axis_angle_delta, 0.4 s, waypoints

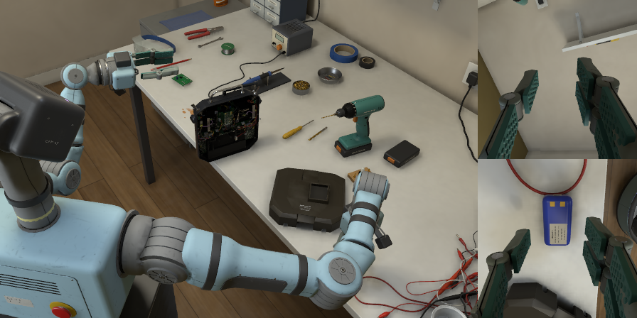R 309 -562 74, 0 0 -100, -65 76 0, 56. L 585 -49 373, 54 -83 -9, 82 50 28, 40. Camera -433 -417 1043, 72 13 -68, 18 -98 0

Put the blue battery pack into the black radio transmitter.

right position: 0.1 0.2 -4.6; rotation: 0.10 0.00 -0.99 0.8
left position: 0.0 0.0 0.0
